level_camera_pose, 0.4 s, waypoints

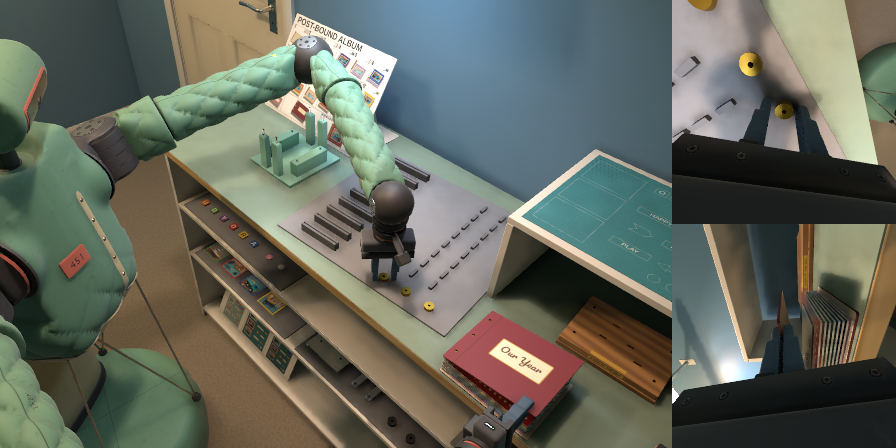R 330 864 496, 74 0 68, 11 99 -11, 2. L 116 915 846, 0 100 0, -100 0 -5, 31. Base. Camera 1758, 1 67 74, 100 -1 0
R583716374574500568511599489002 L529729461500600500400500495031 B500500500

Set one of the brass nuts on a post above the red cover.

R583718374574499568511599489000
